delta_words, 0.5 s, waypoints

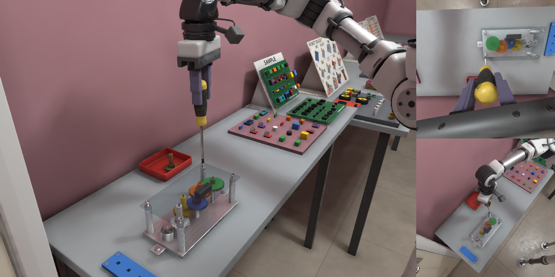R -13 222 654, 3 100 -1, -41 0 -91, 33. Base. Camera 1275, 0 44 90, 100 -1 0

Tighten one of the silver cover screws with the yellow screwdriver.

R right 2 down 2 away 1 tipaway 1 cw 69 close 9
